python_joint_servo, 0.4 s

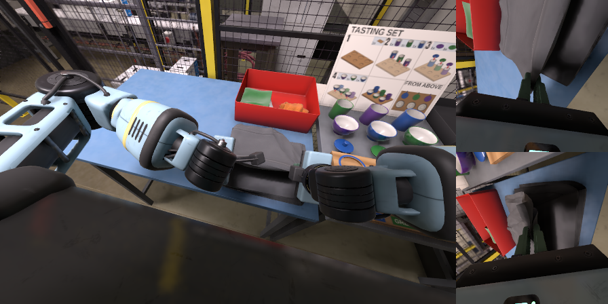R joints 123 36 -111 139 -138 84 17, 441 -124 116, 62 4 -78, -78 -5 -63, 9. L joints 111 28 -99 134 43 -98 19, 434 84 115, 62 2 -79, -79 -4 -62, 7. Torso joints 409. Base. Head 14 54. Camera 183 18 504, 56 14 -81, 25 -97 0
right.servo_j([2.150, 0.634, -1.936, 2.421, -2.403, 1.460, 0.292])
right.gripper.move(0.009)
left.servo_j([1.941, 0.483, -1.721, 2.346, 0.749, -1.713, 0.334])
left.gripper.move(0.007)
torso.move(0.409)
base.move(0.000, 0.000, 0.000)
head.move(0.251, 0.951)

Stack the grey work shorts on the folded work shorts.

right.servo_j([2.095, 0.606, -2.000, 2.466, -2.517, 1.514, 0.373])
right.gripper.move(0.005)
left.servo_j([1.886, 0.456, -1.789, 2.385, 0.643, -1.761, 0.404])
left.gripper.move(0.005)
torso.move(0.408)
